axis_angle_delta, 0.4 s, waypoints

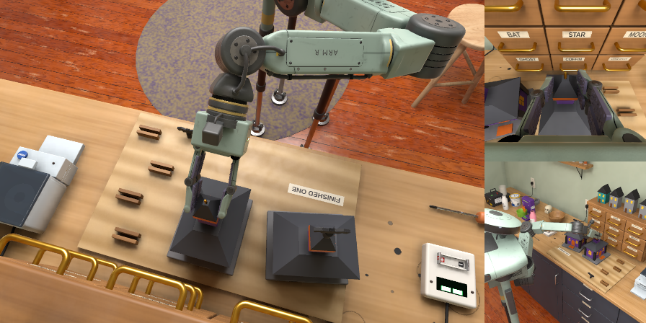R 819 113 202, 79 21 -58, 26 -97 0, 41. Base. Camera 920 242 713, -35 -21 -91, -51 86 -1

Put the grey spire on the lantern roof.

position: 0.0 0.0 -1.1; gripper: 3.2
base: 0.0 0.0 0.0
